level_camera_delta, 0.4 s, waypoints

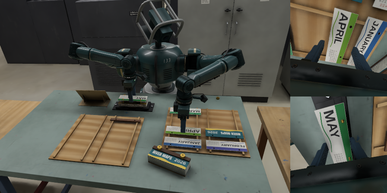R -116 631 1065, 1 100 -1, -19 0 -98, 55. L 130 642 811, -1 100 0, -20 0 -98, 70. Base. Camera 696, -4 51 86, 100 7 0

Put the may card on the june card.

R500510500500500500494
